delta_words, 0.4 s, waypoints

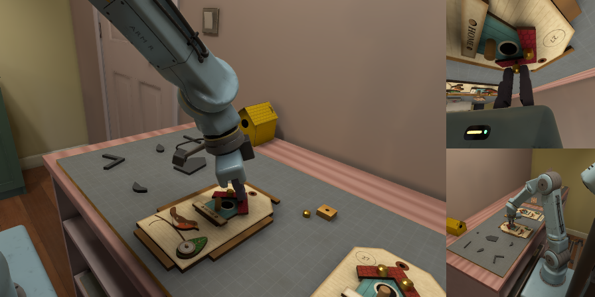R 50 275 445, 36 93 1, -2 0 100, 13. Base. Camera 332, 3 40 91, 100 -7 0

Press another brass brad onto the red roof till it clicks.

R right 1 down 4 away 1 close 13 B500500500
